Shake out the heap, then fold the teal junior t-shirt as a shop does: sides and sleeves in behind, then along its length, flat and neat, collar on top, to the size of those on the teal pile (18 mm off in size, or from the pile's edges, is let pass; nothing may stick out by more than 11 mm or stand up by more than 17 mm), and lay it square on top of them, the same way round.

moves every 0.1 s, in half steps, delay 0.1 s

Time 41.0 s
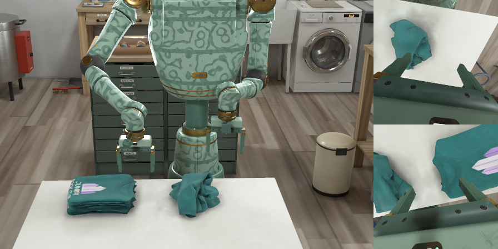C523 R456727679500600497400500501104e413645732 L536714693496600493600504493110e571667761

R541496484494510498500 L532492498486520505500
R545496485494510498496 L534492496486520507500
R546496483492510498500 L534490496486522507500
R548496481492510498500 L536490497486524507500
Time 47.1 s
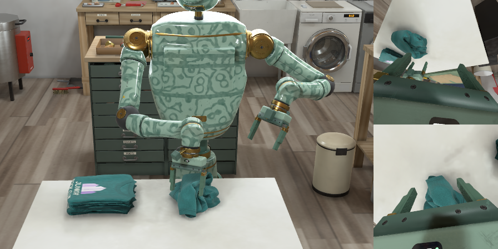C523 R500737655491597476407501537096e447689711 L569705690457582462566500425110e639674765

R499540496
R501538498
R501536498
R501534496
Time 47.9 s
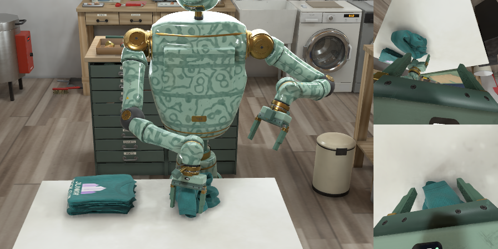C523 R500753653491597476407500537096e451690712 L569705690457582462566500425110e639674765

R500522500
R500514500
hold
hold
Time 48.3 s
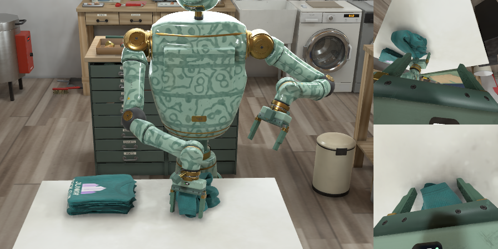C523 R500757653491597476407500537096e452691713 L569705690457582462566500425110e639674765

hold
R499500502500500500481
hold
hold
R500498500
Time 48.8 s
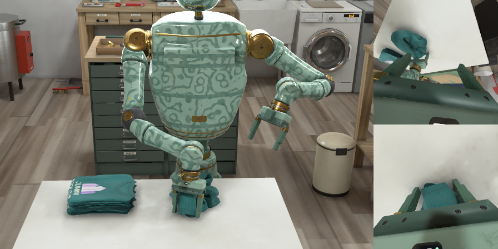C523 R500757653491597476407500537077e452691713 L569705690457582462566500425110e639674765

R500498500500500500481
hold
hold
hold
R500500500500500500490
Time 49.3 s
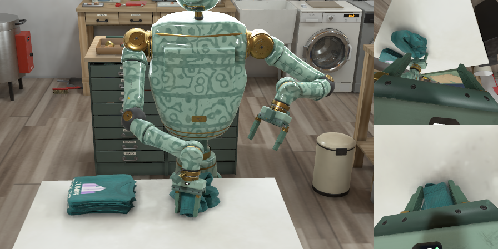C523 R500757653491597476407500537058e452691713 L569705690457582462566500425110e639674765

R500500500500500500490
R500498500500500500490
hold
hold
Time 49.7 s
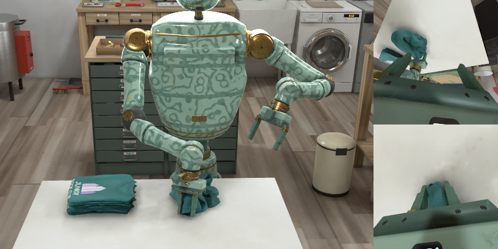C523 R500757653491597476407500537038e452691713 L569705690457582462566500425110e639674765

hold
R499500502500500500490
R499500502500500500490
R500500500500500500490
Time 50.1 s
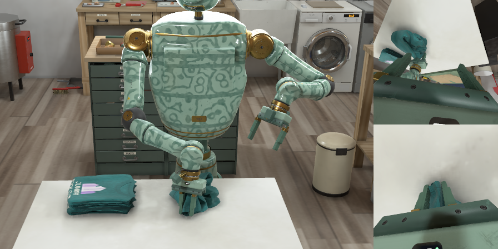C523 R500757653491597476407500537028e452691713 L569705690457582462566500425110e639674765

hold
hold
hold
R499500502500500500491
R499500502500500500491
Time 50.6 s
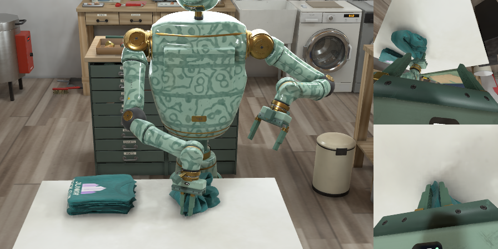C523 R500757653491597476407500537018e452691713 L569705690457582462566500425110e639674765

R498500501500500500495
hold
R500498500
hold
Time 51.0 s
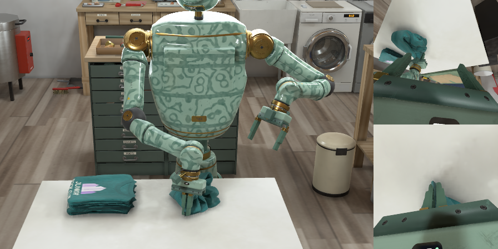C523 R500757653491597476407500537005e452691713 L569705690457582462566500425110e639674765

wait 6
R500474506498498501500
R501448511496496501500e478496496
R501436513496496501500
R501434511496494501500
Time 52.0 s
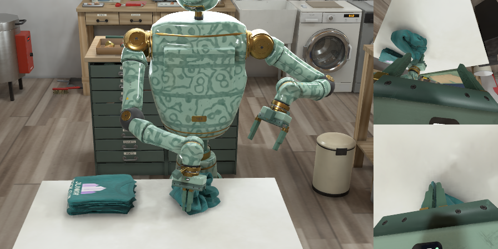C523 R500750655491596473406501535005e448690713 L569705690457582462566500425110e639674765

R501432511495494503500
R501432511495492503500
R502430509493492502500
R502428509493492504500
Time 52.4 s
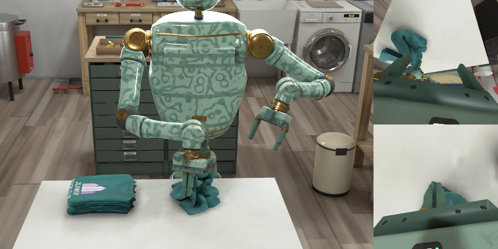C523 R501737657491595470405501531005e446690712 L569705690457582462566500425110e639674765

R502428509493492504500e495488488
R502428507493490504500
R502426507491488502500
R502424507489488501500
